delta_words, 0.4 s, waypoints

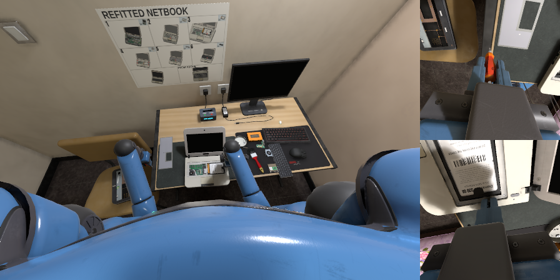R 102 820 301, 0 100 0, -7 0 100, 3. L -342 734 273, -1 100 9, 100 0 6, 20. Base. Head -5 60. Camera 1614, 0 87 50, 100 0 0

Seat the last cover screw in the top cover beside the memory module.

R down 2 near 1 open 2 L right 0 close 20 B500500500
